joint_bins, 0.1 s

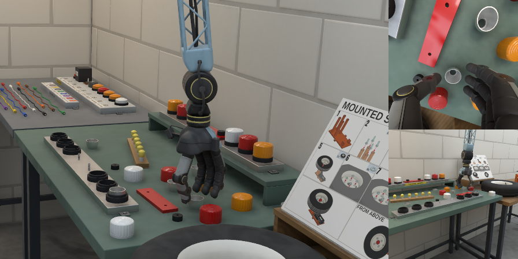R joints 36 79 2 93 -2 7 -44, 565 -340 899, 3 1 -100, 98 17 3, 54, tips 0 -40 176, 30 37 178, 0 38 178, -30 37 178. Torso joints 935. Camera -478 -1518 1448, 64 73 -24, 76 -65 5

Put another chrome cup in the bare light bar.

128 130 128 126 128 128 128 92 128 128 128 128 128 128 128 128 128 128 128 128 128
